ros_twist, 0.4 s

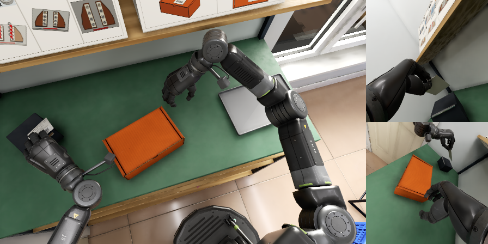R 585 -162 996, -4 0 -100, 26 97 -1, 39, tips 15 20 124, 21 74 125, 4 74 125, -13 75 122, -27 77 109. L 706 243 1043, 86 16 -48, -47 -8 -88, 0, tips 15 -40 123, 21 -53 125, 4 -51 125, -12 -49 121, -28 -50 110. Base. Camera 308 65 1652, 29 -26 -92, -61 -79 3

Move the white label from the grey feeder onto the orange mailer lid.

right_twist: {linear: {x: 0.001, y: 0.000, z: -0.001}, angular: {x: 0.00, y: 0.00, z: 0.00}}
right_gripper: {position: 0.040}
right_thumb: {thumb_x: 0.000, thumb_y: 0.000, thumb_z: 0.000}
right_index: {index_x: 0.000, index_y: 0.000, index_z: 0.000}
right_middle: {middle_x: 0.000, middle_y: 0.000, middle_z: 0.000}
right_ring: {ring_x: 0.000, ring_y: 0.000, ring_z: 0.000}
right_little: {little_x: 0.000, little_y: 0.000, little_z: 0.000}
left_twist: {linear: {x: -0.140, y: -0.167, z: -0.007}, angular: {x: -0.02, y: 0.04, z: -0.18}}
left_gripper: {position: 0.000}
left_thumb: {thumb_x: 0.000, thumb_y: 0.000, thumb_z: 0.000}
left_index: {index_x: 0.000, index_y: 0.000, index_z: 0.000}
left_middle: {middle_x: 0.000, middle_y: 0.000, middle_z: 0.000}
left_ring: {ring_x: 0.000, ring_y: 0.000, ring_z: 0.000}
left_little: {little_x: 0.000, little_y: 0.000, little_z: 0.000}
cmd_vel: {linear: {x: 0.000, y: 0.000}, angular: {z: 0.000}}
